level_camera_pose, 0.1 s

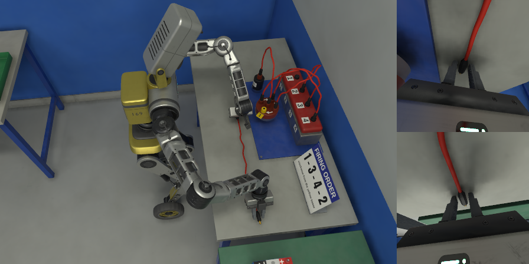R 250 1333 437, 7 91 -42, 99 0 17, 26. L 195 1333 975, -5 91 42, -99 0 -12, 26. Base. Camera 2168, -1 84 55, 100 1 0
R563833359507591458599500517026 L549833494495591542401500488026 B500500500

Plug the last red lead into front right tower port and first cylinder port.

R563833359507591458599500516000 L549833494495591542401500489000
